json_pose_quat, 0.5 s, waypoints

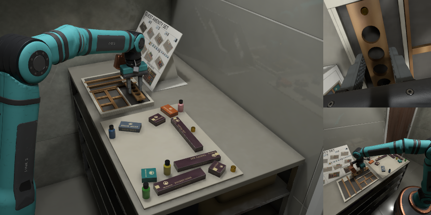R 583 514 49, 0 0 -100, -99 -12 0, 39. Camera 311 -718 744, 26 81 -53, 95 -31 1
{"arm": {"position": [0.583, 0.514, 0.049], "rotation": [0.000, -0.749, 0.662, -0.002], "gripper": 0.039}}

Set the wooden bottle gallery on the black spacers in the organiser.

{"arm": {"position": [0.583, 0.514, 0.040], "rotation": [0.000, -0.749, 0.662, -0.004], "gripper": 0.029}}
